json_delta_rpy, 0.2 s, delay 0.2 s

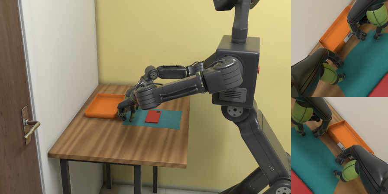R 557 -184 15, 0 1 -100, 90 43 1, 22, tips 14 26 124, 24 63 125, 6 63 125, -10 40 66, -21 39 60. L 540 -43 15, 0 -1 -100, -98 20 0, 21, tips 14 -27 125, 23 -64 125, 6 -63 125, -10 -40 66, -21 -39 60. Base. Camera -39 1510 821, 27 -88 -38, -95 -30 0

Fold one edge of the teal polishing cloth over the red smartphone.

{"right": {"position": {"x": -1.0, "y": 0.3, "z": 0.9}, "grip": 0.13, "thumb": {"thumb_x": 1.0, "thumb_y": 1.6, "thumb_z": -0.9}, "middle": {"middle_x": 0.0, "middle_y": -1.4, "middle_z": 0.0}}, "left": {"position": {"x": -1.6, "y": -1.0, "z": -0.9}, "grip": 0.04, "thumb": {"thumb_x": 0.8, "thumb_y": -8.5, "thumb_z": -2.8}, "index": {"index_x": -0.9, "index_y": 3.8, "index_z": -1.9}, "middle": {"middle_x": 0.0, "middle_y": 4.4, "middle_z": -2.0}, "ring": {"ring_x": 0.0, "ring_y": 0.0, "ring_z": -2.5}, "little": {"little_x": -0.7, "little_y": 0.0, "little_z": -1.6}}}
